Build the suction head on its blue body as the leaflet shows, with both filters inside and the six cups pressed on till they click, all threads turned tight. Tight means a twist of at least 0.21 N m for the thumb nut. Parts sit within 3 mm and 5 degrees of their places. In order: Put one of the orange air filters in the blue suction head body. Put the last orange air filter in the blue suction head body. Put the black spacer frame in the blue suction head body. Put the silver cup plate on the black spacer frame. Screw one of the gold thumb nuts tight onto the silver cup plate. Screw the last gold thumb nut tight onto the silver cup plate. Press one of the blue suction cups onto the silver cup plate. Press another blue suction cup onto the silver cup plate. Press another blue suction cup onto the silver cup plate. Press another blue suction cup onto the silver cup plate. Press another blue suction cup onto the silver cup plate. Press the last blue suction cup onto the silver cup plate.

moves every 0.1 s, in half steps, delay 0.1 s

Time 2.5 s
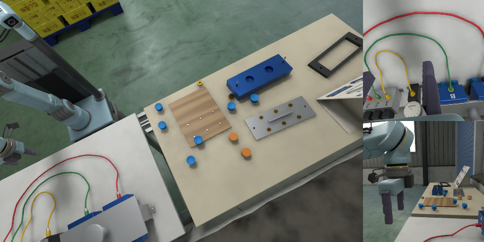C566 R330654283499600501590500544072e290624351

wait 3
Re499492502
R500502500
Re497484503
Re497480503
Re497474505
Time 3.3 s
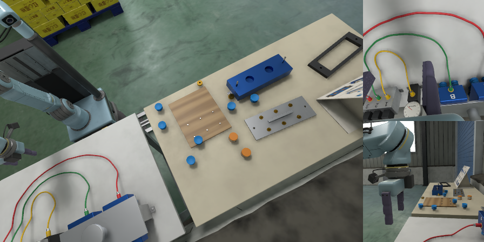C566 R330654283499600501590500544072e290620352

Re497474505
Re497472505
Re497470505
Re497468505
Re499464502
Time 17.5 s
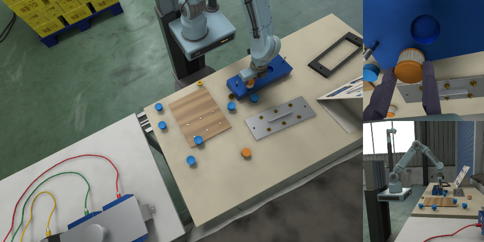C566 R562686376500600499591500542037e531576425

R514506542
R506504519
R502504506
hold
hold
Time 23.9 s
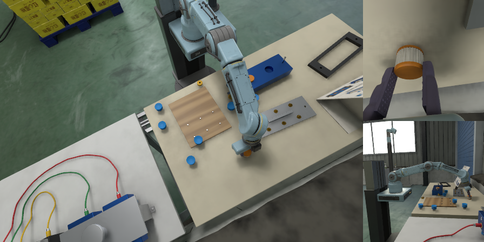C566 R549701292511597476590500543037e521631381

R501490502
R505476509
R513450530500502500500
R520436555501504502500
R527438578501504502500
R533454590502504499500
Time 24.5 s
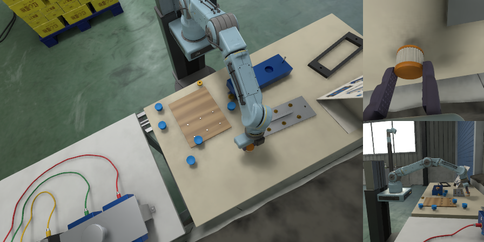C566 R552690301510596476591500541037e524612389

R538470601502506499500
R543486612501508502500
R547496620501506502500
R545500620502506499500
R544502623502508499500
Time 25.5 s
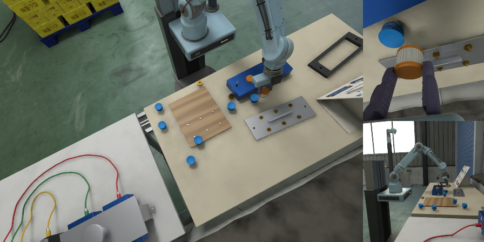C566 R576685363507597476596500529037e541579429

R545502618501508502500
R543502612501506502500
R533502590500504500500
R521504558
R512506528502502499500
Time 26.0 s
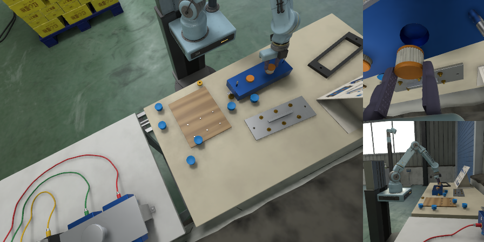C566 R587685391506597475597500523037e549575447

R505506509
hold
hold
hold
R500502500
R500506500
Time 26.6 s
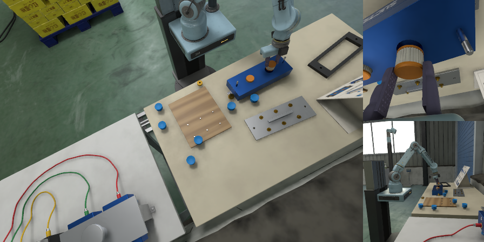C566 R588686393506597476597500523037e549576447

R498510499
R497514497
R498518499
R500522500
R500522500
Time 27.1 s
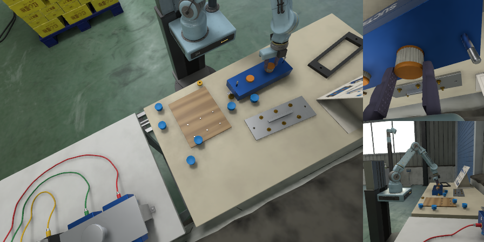C566 R587690393506597476597500523037e551578446

R499520498
R500514500
R500508500
hold
R500502500501500502500
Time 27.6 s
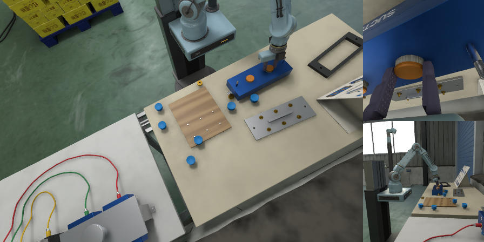C566 R587693393505597475597500523037e553579445

hold
hold
R500502500500500500510
hold
hold
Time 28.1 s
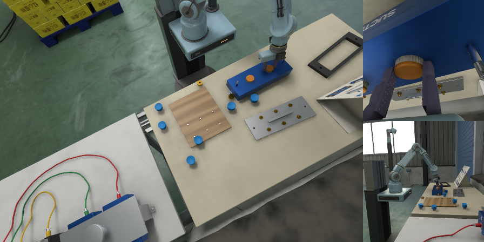C566 R587693393504597475597501523046e554580445

hold
hold
R502494499
R504484501
R512464505500494500500
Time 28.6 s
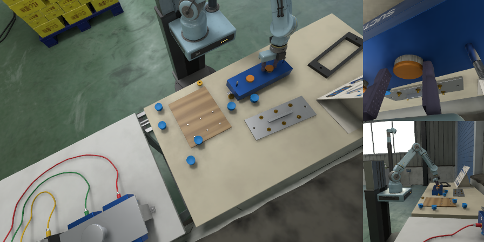C566 R588693392505597475597501523047e553579445

R522446510501482502496
R550442523501460504500
R581452535504440505493
R602472543503424510500
R612490549503414510496
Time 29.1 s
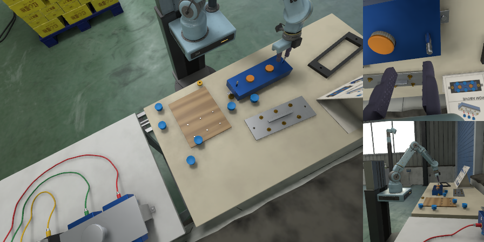C566 R604680399510598481579504561038e550576447

R618500553503410510500
R616502549503410510496
R617506551505410509500
R615518550505412509500
R613540551503412510500
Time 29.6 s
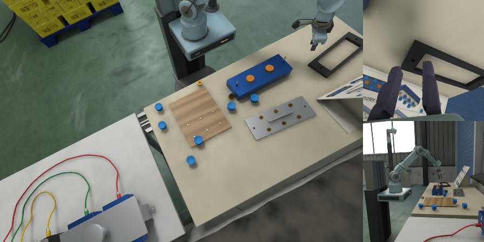C566 R636681413511599494506505600030e563591439

R608560548503416510500
R596570543502426508500
R581572535504436505497
R560558528503452503500
R538542516501470502500
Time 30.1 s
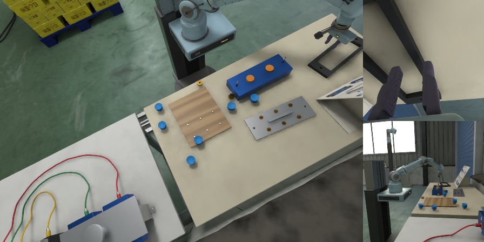C566 R660698423505600503445500583027e581621438

R517522508500486500500
R505510503
hold
hold
hold
R504508501
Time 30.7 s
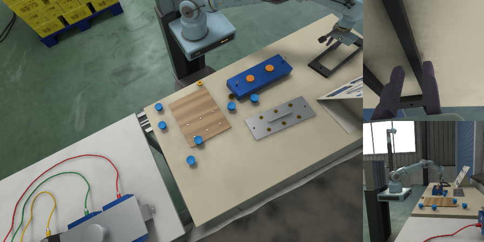C566 R662701424504600503440500580027e583626439

R509514504
R514524504
R513530502
R508526500
R503514497
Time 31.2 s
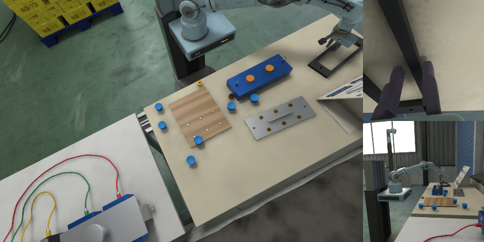C566 R665706425504600503440500580027e586633440

R501504498
hold
hold
R500500500500498500473
hold
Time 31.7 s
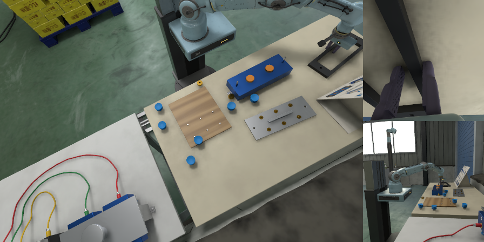C566 R665707424504600503440500580027e586634440

hold
hold
hold
hold
hold
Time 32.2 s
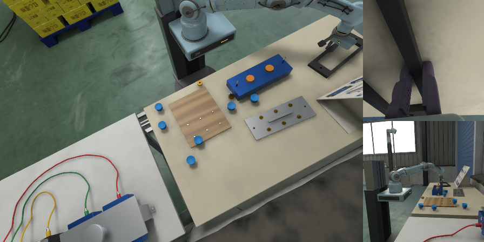C566 R665707424504600503439500579015e586634440

hold
R498490501
R494478500
R479458494498502501500
R461440486
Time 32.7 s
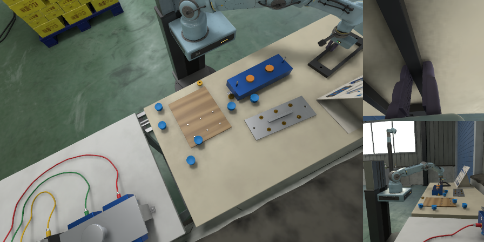C566 R664705424504600504439499579014e586632440

R438426481499504498500
R421422479499504498500
R412426476500506500500
R410434476
R407450473500504500500
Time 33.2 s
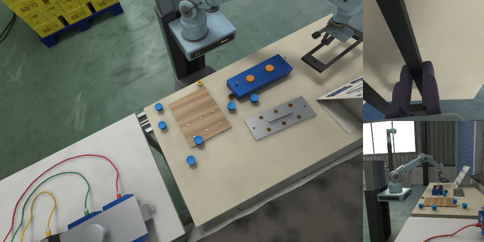C566 R645686419504600504443500582014e567600433

R405466474498506501500
R404484472499506502500
R402494472500506500500
R402500472500506500500
R400498473500506500500
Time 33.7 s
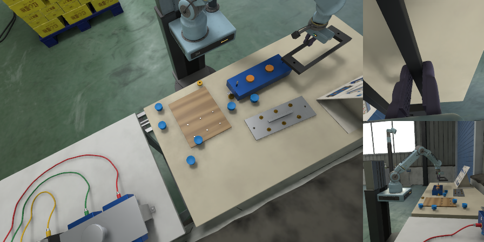C566 R618680412504600504447499585014e549583430

R402498472500504500500
R402498470498506501500
R402498472498506501500
R403498474500506500500
R400498471500506500500
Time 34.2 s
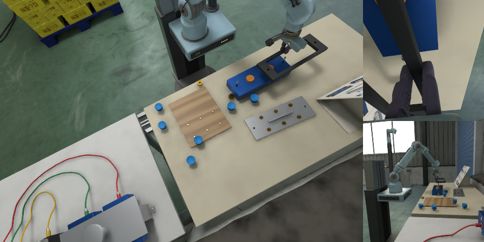C566 R592680405505600504451499587014e532574429

R402498470501506502500
R409500474499504502500
R419500478498504501500
R443500483
R466502489
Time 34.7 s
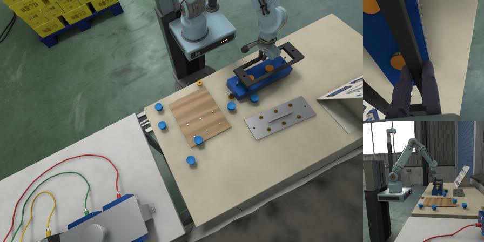C566 R567680399504600504455499589014e519569429

R486504496
hold
R500500500
R500500500
R500500500
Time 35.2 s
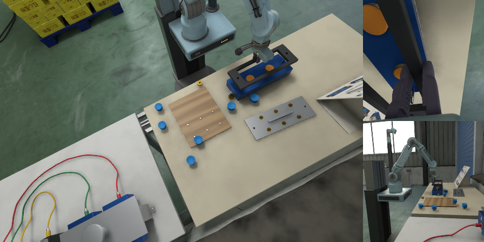C566 R565681398504600504455498589014e518569428

hold
hold
R502502499498502499500
R502504501
R501508502
R501512502
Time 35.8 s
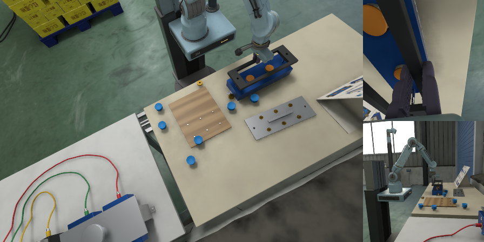C566 R565682398504600503456499590014e519569428

R502516501
R502516501
R498518501
R498516501
R498510501500498500500
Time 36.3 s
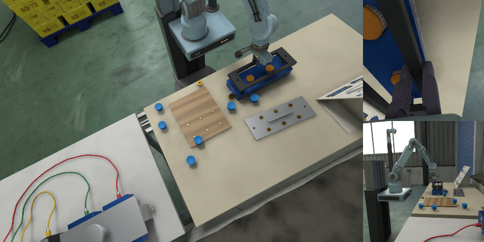C566 R565687398504600503455499590014e521572425

R498506501500496500500
R500504500500500500500
R502504501500506500500
R502506501500504500500
R499506502500498500500
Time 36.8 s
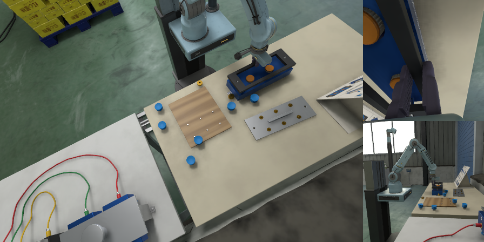C566 R565689398504600503457499590014e523572425

R499506502
R500508500
hold
hold
hold
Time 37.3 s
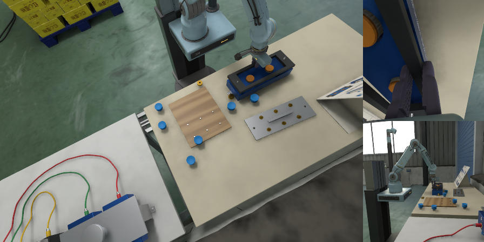C566 R565691398504600503456499590014e523573424

hold
R500500500
R500506500
R500512500
R500514500
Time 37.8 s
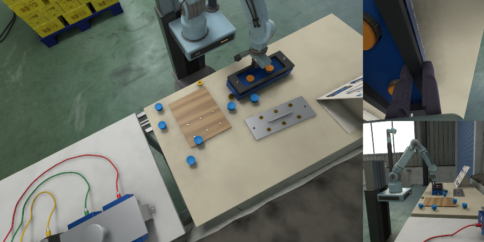C566 R565692398505600503456499590014e523574423

R500512500
R500508500500500500510
R498504501500500500508
hold
hold
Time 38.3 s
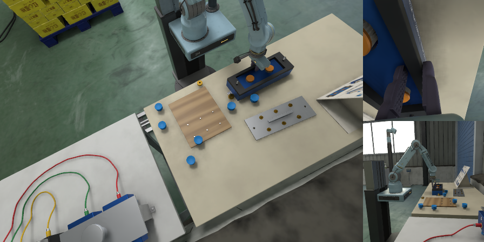C566 R565694398505600504456499590023e524575421

R500498500
R500494500
R500484500
R502466493
R505452482
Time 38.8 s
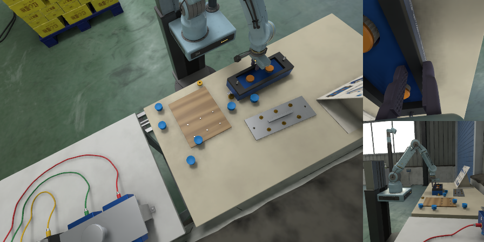C566 R565690398505600503456499590023e522573423

R515456450499502502500
R526470417499504502500e509516481
R535486392499504502500
R536494381499504502497
R536500375499506502497
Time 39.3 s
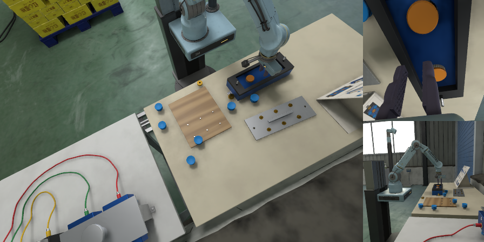C566 R572683375503600502458499591021e524579416

R539504376497506503500
R539514378497504503500
R538530381499504502500
R534550388498504501500
R530562404496504501500
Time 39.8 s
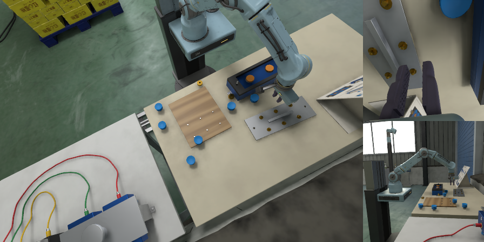C566 R581689343501600501462499593020e534603399

R520554434
R514540461
R506520484
R503510495
hold
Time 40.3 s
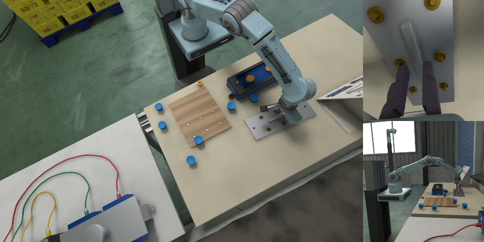C566 R584699332500600500463500593020e538617393

hold
R505506503
R509512504
R511524503
R509528502
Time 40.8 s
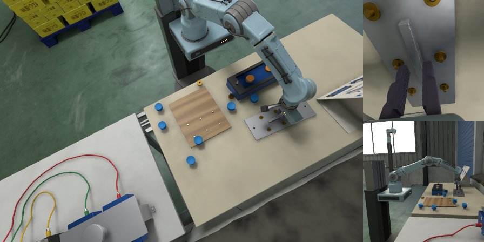C566 R586701333500600500463500593020e539619392

R506524500
R504514499
hold
hold
R500500500500500500480
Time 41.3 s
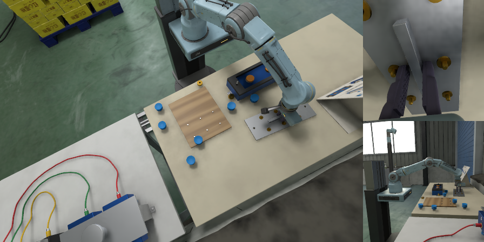C566 R587705333500600500463500593020e540621392

hold
hold
hold
hold
hold
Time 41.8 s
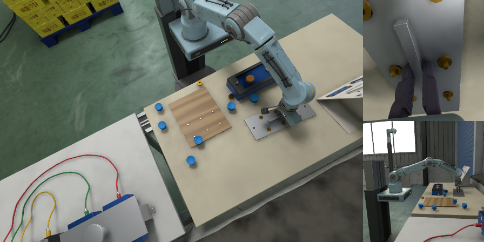C566 R587705333500600500463500593012e540621392

hold
hold
R499490502
R498476507
R492448523
R486426546500498500500
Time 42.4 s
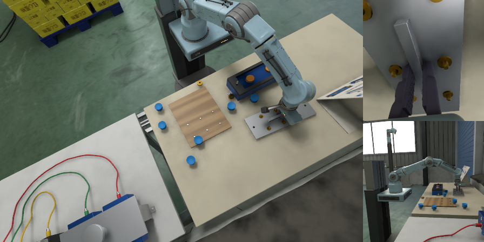C566 R586701335500600500463500593012e539616393

R480410568500496500500
R476414582500496500500
R472422591500496500500
R469436594500496500500
R470458596500494500500
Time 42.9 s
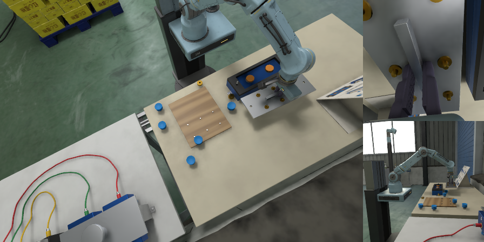C566 R580681357500600500460500592012e531589408

R470476596
R471490594500496500500
R473494587500496500500
R480496568500496500500
R487498541
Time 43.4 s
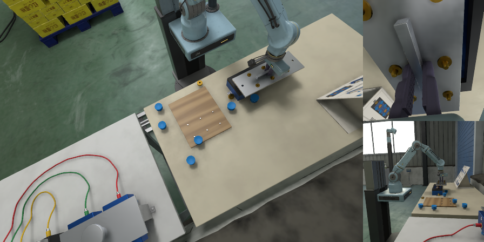C566 R573679380500600500456500590012e525575421

R493500519
R499500504
hold
R500498500
hold
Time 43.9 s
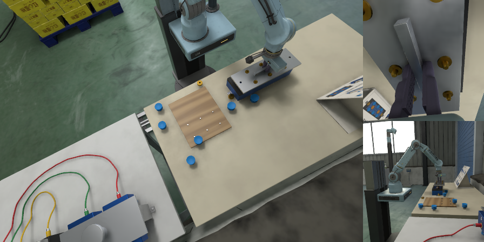C566 R572680383500600500456500590012e525575422

hold
hold
R496496507
R494498514
R491500519
R489502520
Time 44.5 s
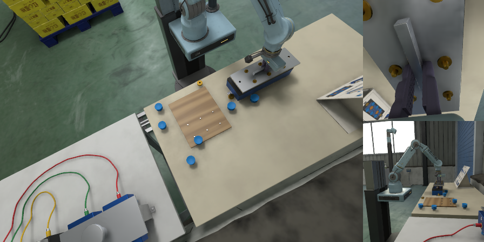C566 R572680384500600500456500590012e524574424

R492502515
R496502507
R499508502
R500514500
R500516500
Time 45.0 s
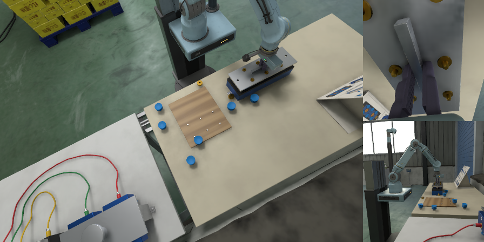C566 R570683387500600500456500590012e525574423

R500514500
R500508500500498500500
R500502500500496500500
R498500501500500500500
R501500502500504500500
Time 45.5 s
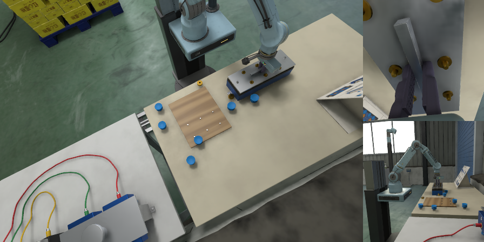C566 R570687387500600500455500589012e526576422

R501500502
R500500500500500500500
R498502501500498500500
R500502500
R500500500
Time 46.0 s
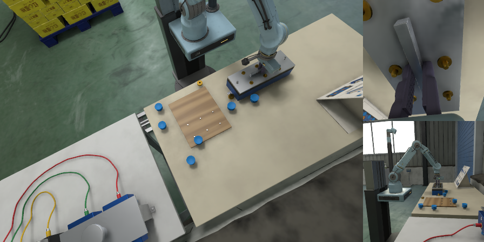C566 R570688387500600501456499590012e527577421

hold
hold
R500502500500500500510
R500502500500500500508
hold
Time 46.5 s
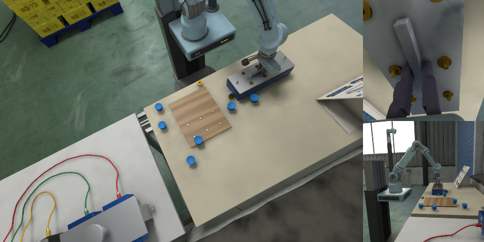C566 R570688387500600501456499590020e527577421

hold
R498498501
R498492501
R496480501
R491468498501500498500
R473468487505496496505
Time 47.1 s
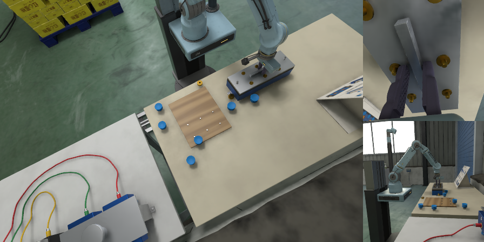C566 R570686387500600501456499590020e524575422

R449476467510492493500
R427486450516490489509
R410494443519488486500
R404498441520484484504
R403500439520484484500
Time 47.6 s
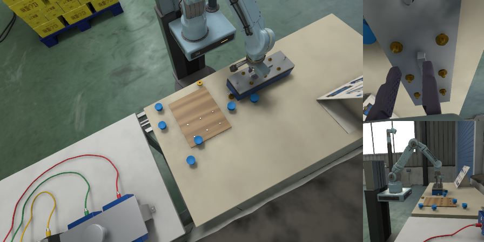C566 R555681378508599511449494586032e509575416

R408508441519486486500
R420524448518488489500
R443544462512492490500
R467562478507496494500
R486564494504498499500
